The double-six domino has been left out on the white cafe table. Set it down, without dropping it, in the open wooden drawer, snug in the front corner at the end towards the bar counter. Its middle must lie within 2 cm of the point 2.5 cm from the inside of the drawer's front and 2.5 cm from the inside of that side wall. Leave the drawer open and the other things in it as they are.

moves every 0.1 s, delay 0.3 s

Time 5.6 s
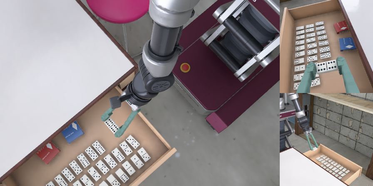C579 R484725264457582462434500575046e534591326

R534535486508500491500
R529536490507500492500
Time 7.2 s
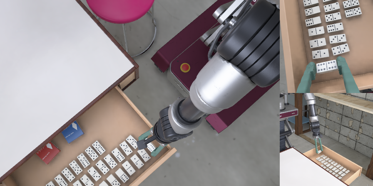C579 R507751253476595480434499575046e552606294

R504507501
R506512500
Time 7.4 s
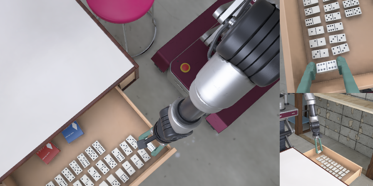C579 R508751253477595480434500575046e552606294

R507515500
R507516501
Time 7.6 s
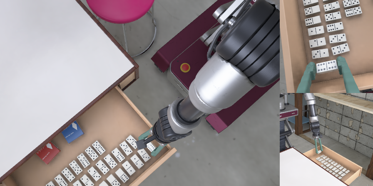C579 R508752253477595480434500575047e552608293

R507513502499500501500
R507510504
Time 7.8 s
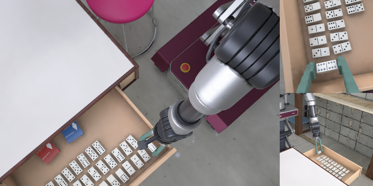C579 R509755252477595480434500575047e552610293

R505507505
R504505505
